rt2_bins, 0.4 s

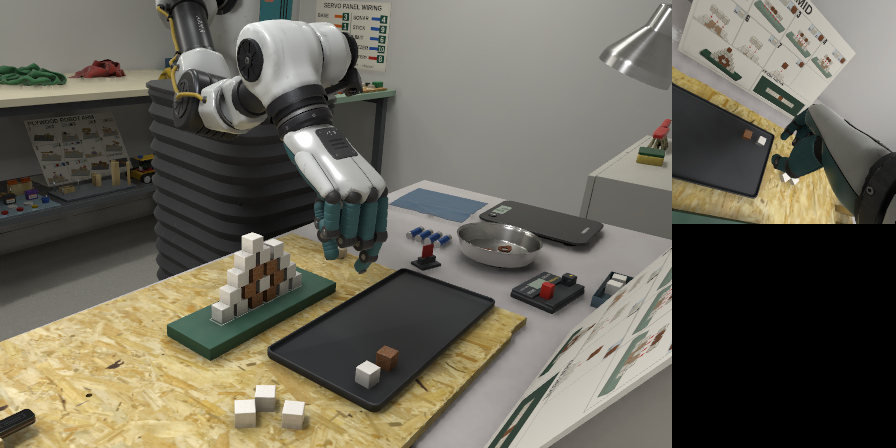R 654 -395 157, 0 0 -100, 100 -1 0, 14, tips 15 26 124, 15 68 125, 7 43 74, -10 40 66, -22 39 60. Base. Camera 1014 -825 399, -62 70 -35, 73 68 6

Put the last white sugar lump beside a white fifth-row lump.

0 129 126 127 129 128 128 218 128 128 128 128 128 128 128 128 128 128 128 128 128 128 128 132 108 136
